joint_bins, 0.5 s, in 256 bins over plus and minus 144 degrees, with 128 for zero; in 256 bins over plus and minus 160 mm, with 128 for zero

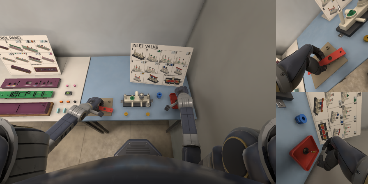R joints 13 -7 -6 88 -19 -37 -22, 451 -300 86, 11 -52 -85, 97 24 -2, 10, tips 18 29 106, 18 65 108, 6 43 74, -9 40 66, -22 39 59. L joints -77 -39 49 88 22 -27 16, 386 261 45, 0 -1 -100, -98 19 0, 22, tips 14 -26 124, 24 -63 125, 6 -63 125, -10 -43 56, -22 -42 51. Torso joints 776. Base. Head 0 62. Camera 97 1 818, 47 0 -88, 0 -100 0

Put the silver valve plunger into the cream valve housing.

131 133 136 127 158 116 107 26 128 128 128 128 128 128 128 128 128 128 128 128 128 128 128 128 128 128 128 128 128 128 20 128 128 128 128 128 128 128 128 128 128 128 128 128 128 128 128 128 128 128 128 128
